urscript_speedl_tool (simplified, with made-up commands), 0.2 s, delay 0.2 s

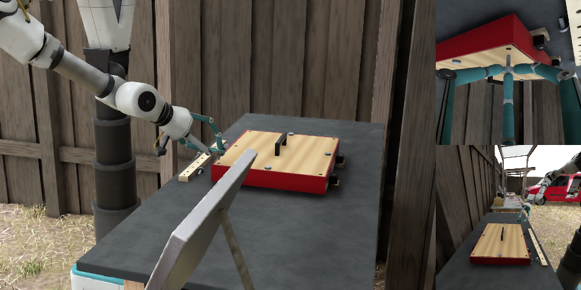R 4 419 1323, 64 57 52, -35 -39 85, 10, tips 0 -16 200, 13 7 199, -2 1 198. Base. Camera 521, 0 30 96, 100 0 0

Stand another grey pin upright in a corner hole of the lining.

speedl(in_tool([0.000, 0.000, 0.000, 0.00, 0.00, 0.00]), a=5)
rq_move(255)
set_thumb([0.000, 0.000, 0.000])
set_index([0.000, 0.000, 0.000])
set_middle([0.000, 0.000, 0.000])
set_base([0.000, 0.000, 0.00])
